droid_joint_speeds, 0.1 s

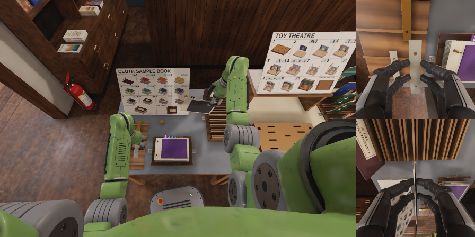R joints 17 2 59 43 146 134 -53, 548 -271 987, 4 26 -97, -99 17 0, 0, tips 19 -8 146, 18 7 146, -18 8 146, -18 -8 146. L joints -8 -33 61 70 138 121 -134, 406 157 892, 0 1 -100, -18 -98 -1, 18, tips 18 16 146, 18 -18 146, -18 -17 146, -18 17 146. Torso joints 821. Base. Head -10 60. Camera 99 -12 1651, 49 -9 -87, -17 -98 0

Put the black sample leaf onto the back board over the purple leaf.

[-0.24, -0.36, 0.19, 0.34, 0.14, 0.15, 0.21, 1.00, 0.000, 0.000, 0.000, 0.000, 0.000, 0.000, 0.000, 0.000, 0.000, 0.000, 0.000, 0.000, -0.63, 0.13, -0.14, 0.01, 0.00, 0.00, 0.63, 0.97, 0.000, 0.000, 0.000, 0.000, 0.000, 0.000, 0.000, 0.000, 0.000, 0.000, 0.000, 0.000, 0.000, 0.000, 0.000, 0.00, 0.00, 0.00]
